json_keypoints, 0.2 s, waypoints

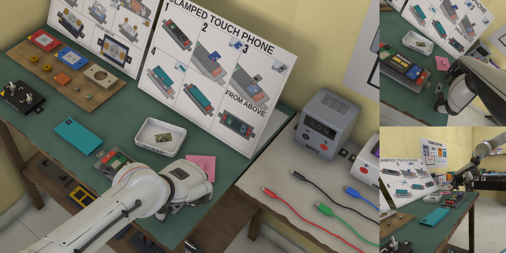R 520 165 21, -1 0 -100, 98 21 -1, 25, tips 24 34 154, 23 99 156, 9 62 105, -14 57 93, -30 56 84. Camera 179 -301 1050, 39 48 -78, 78 -63 0
{"arm": {"points": [520.9, 164.5, 140.7, 497.8, 159.7, 20.9, 542.0, 169.3, 20.5], "thumb": [23.8, 33.8, 154.4], "index": [23.5, 99.1, 156.3], "middle": [9.0, 61.6, 105.0], "ring": [-13.8, 57.3, 93.4], "little": [-30.2, 56.0, 84.2]}}

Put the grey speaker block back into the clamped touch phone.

{"arm": {"points": [520.6, 164.8, 140.6, 497.6, 159.8, 20.8, 541.9, 169.4, 20.5], "thumb": [23.9, 33.8, 154.4], "index": [23.6, 99.0, 156.3], "middle": [9.1, 61.5, 104.7], "ring": [-13.9, 57.5, 93.4], "little": [-29.9, 55.9, 84.0]}}
